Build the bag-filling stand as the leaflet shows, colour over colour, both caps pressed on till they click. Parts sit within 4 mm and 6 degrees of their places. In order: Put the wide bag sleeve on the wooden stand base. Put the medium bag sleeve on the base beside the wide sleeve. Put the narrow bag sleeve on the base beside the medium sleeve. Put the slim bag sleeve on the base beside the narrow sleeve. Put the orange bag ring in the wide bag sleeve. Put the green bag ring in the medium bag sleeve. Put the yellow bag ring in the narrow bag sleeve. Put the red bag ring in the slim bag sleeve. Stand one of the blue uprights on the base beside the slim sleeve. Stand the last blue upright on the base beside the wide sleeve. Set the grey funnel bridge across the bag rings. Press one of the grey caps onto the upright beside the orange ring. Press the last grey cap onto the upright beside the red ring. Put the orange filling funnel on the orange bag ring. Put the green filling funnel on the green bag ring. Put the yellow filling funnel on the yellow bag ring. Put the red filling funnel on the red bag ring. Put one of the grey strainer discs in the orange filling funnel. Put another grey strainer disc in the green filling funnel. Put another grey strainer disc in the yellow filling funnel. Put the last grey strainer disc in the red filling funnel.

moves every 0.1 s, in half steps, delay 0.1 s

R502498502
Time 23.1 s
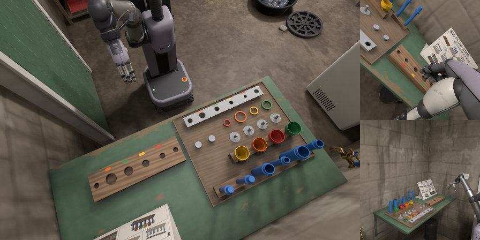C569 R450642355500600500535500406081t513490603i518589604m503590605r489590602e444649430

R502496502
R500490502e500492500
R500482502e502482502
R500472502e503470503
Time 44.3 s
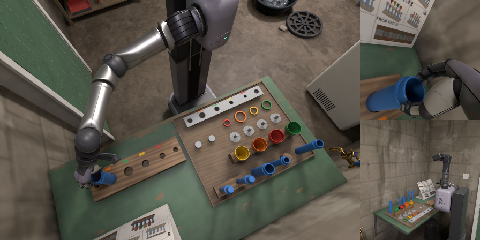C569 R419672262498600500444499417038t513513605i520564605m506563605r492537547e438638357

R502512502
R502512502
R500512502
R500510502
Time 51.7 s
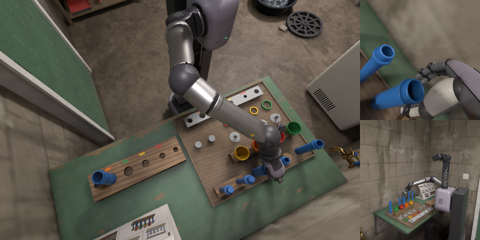C569 R577678268500600501554500416042t512512605i520566605m506566605r492534556e501612323

Rt500504500i500495500m500495500
Rt500504500i500495500m500495500
Rt500504500i500494500m500495500
Rt500500499i500494500m499500500
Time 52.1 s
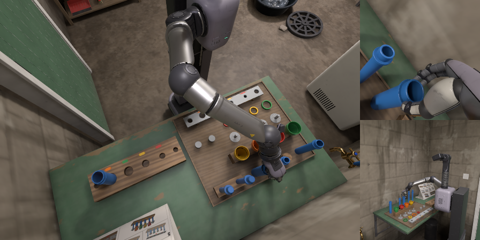C569 R578678268500600501554500416035t512514605i520562606m506562605r492534556e501612323

Rt501508499i499497499m500497499r500500499
Rt501517496i499494498m500493497r500500497
hold
hold
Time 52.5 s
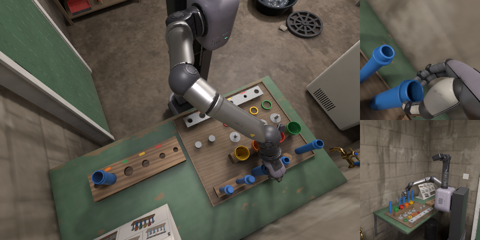C569 R578678268501600500554500416033t512516604i520560605m505562605r492534554e501612323

R501486504i499492498m499491497r500500498
R501466504t502514497m499492498r500500498
R501444504r500500498e491484504
R499426504
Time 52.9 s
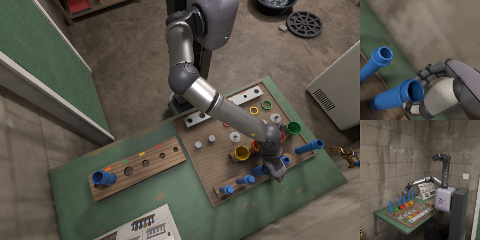C569 R578674268501600500554500416031t513516604i520560605m505560605r492534551e501611324

R490408508500502500500t501516497i499491498r500500498
R474388514500506500500t501518496i499490498m500492498r500500498
R452382523500510500500t501520495i499489497m500491497r500500498
R427392532500516500500t501521494m500490497r500501498e426452526
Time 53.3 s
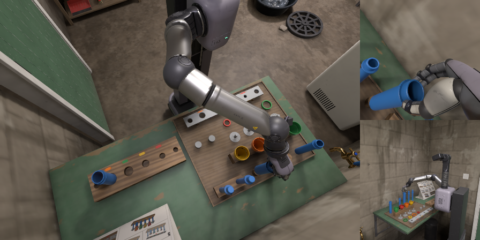C569 R575660269501600500553500415031t513517604i520560605m505560605r492534550e498606325

R404420539500522502500e406466529
R382454542500526502500
R370478541500530502500
R361494537500532500500t502521495r500501499
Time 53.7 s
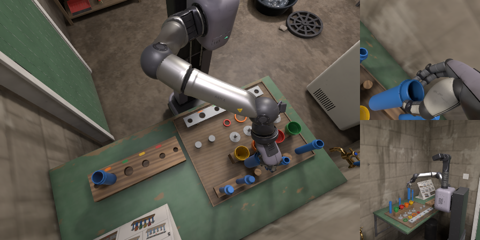C569 R559648275501600500542500409031t513517604i520560605m505560605r492535548e484600329

R358502533500532500500
R357508527500532500500e385544546
R355514521500532502500e391560546
R356518515500532502500e400576546
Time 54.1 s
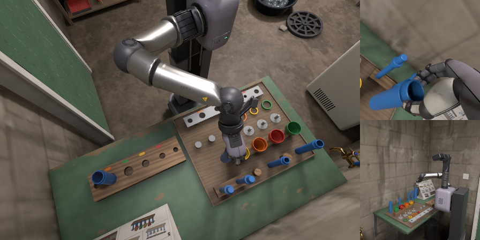C569 R536648279501600500525499403031t513517604i520560605m505560605r492536547e464602336

R355520509500532502500
R356520505500532502500
R355520501502534502500
R356520497502534502500
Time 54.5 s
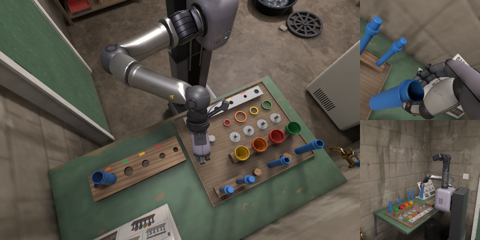C569 R509651280501600499505499400031t513517604i520560605m505560605r492536547e445620347

R355520491500534502500
R356520486500532502500
R355520484500532502500e473580547
R355520483500532502500
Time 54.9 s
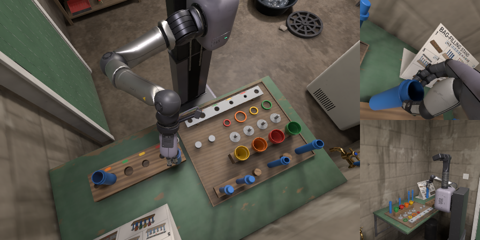C569 R488654279501600500489500401031t513517604i520560605m505560605r492536547e440632353

R353520481500534502500
R354520479500534502500
R356518476500534502500
R357518474500532502500
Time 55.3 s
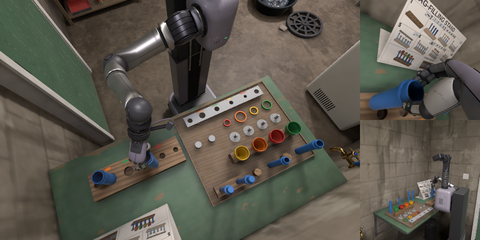C569 R464657275501600500471500404031t513517604i520560605m505560605r492536547e437642359

R370520475500530502500
R389524481500524502500
R419530487498518502500
R449536491498512502500
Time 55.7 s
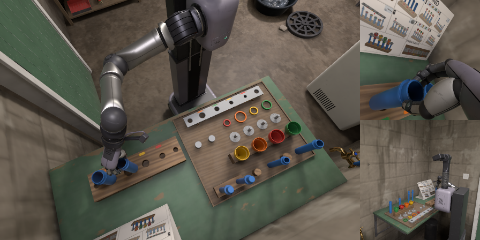C569 R444661271501600500456501410031t513517604i520560605m505560605r492536547e436644361

R472534496
R487522499500504500500
hold
hold
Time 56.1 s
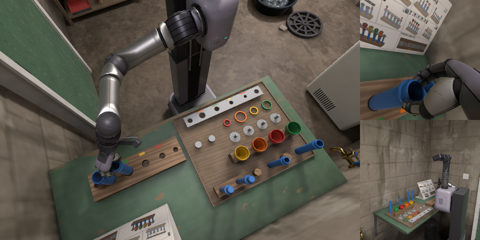C569 R438666270501600500452500412031t513517604i520560605m505560605r492536547e436645362

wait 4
R504498499
hold
hold
hold
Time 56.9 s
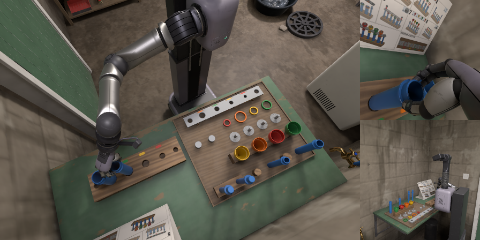C569 R438666270501600500452500412031t513517604i520560605m505560605r492536547e436645362

hold
R502500500
R502506500500500502500
R502510500
R502512500
R502512500500500502500
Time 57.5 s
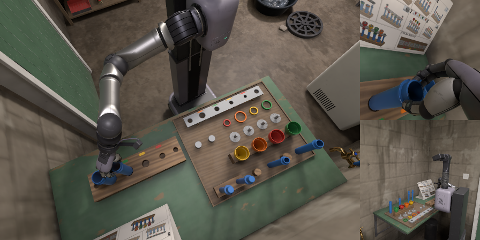C569 R438668270500600500452500412031t513517604i520560605m505560605r492536547e436645362

R500512502
R500512502
R502512502
R502512502
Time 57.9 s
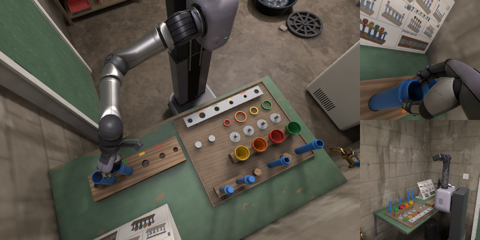C569 R438670270499600500452500412031t513517604i520560605m505560605r492536547e436646363

R502512500
R502512500
R502512502
R502512502
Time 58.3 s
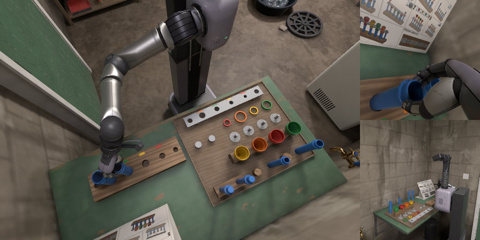C569 R438672270499600500452500412031t513517604i520560605m505560605r492536547e436646363

R502512502
R502512502e502510502
R500512502
R502508502
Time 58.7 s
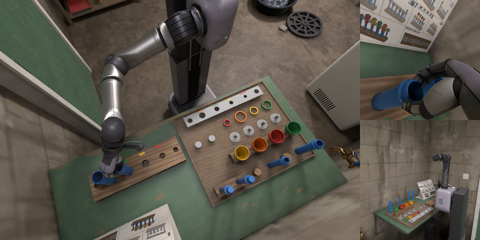C569 R438675270499600500452500412031t513517604i520560605m505560605r492536547e436647363

R502506502
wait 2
R500500500t502516496i498491498m500493498
R500498500t501505499i499497499m500497499
Rt500499500i500501500m500501500
